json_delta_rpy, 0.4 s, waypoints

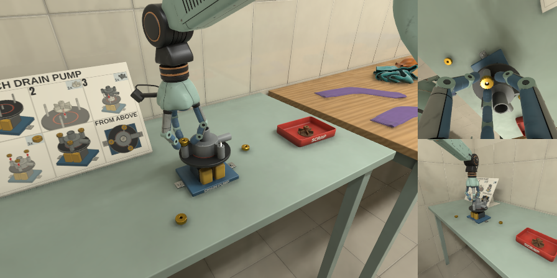R 445 337 135, 0 -1 -100, 79 -61 0, 32, tips 0 -24 146, 21 12 146, -21 12 146. Camera -51 311 422, 86 -6 -51, -10 -99 -5

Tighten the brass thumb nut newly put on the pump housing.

{"arm": {"position": {"x": -0.2, "y": 0.0, "z": -3.1}, "rotation": {"roll": 0.0, "pitch": -0.1, "yaw": 0.0}, "grip": 0.17, "thumb": {"thumb_x": 0.0, "thumb_y": 5.0, "thumb_z": 0.0}, "index": {"index_x": -4.0, "index_y": -3.0, "index_z": 0.0}, "middle": {"middle_x": 3.8, "middle_y": -2.1, "middle_z": -0.4}}}
